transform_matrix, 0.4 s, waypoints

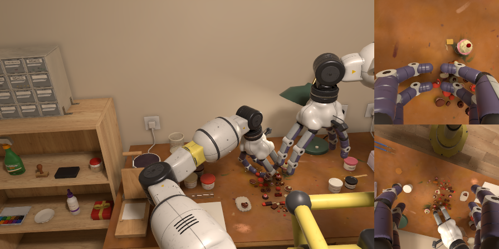R 571 0 269, 0 0 -100, -33 94 0, 202, tips 29 -117 235, 29 116 235, -29 116 235, -29 -116 235. L 820 112 13, 13 -25 -96, -77 -64 7, 17, tips 30 21 211, 29 -22 210, -29 -23 211, -29 23 211. Camera -336 431 958, 87 2 -50, -1 -100 -6
right matrix: -0.944 -0.329 0.000 0.571 -0.329 0.944 0.000 0.000 0.000 0.000 -1.000 0.269; gripper: 0.202; thumb: 0.029 -0.117 0.235; index: 0.029 0.116 0.235; middle: -0.029 0.116 0.235; ring: -0.029 -0.116 0.235
left matrix: 0.631 -0.765 0.128 0.820 -0.726 -0.640 -0.252 0.112 0.275 0.066 -0.959 0.013; gripper: 0.017; thumb: 0.030 0.021 0.211; index: 0.029 -0.022 0.210; middle: -0.029 -0.023 0.211; ring: -0.029 0.023 0.211

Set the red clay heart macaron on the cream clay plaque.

left matrix: 0.631 -0.765 0.128 0.820 -0.726 -0.640 -0.252 0.112 0.275 0.066 -0.959 0.012; gripper: 0.011; thumb: 0.030 0.020 0.209; index: 0.029 -0.018 0.208; middle: -0.029 -0.017 0.208; ring: -0.029 0.017 0.208
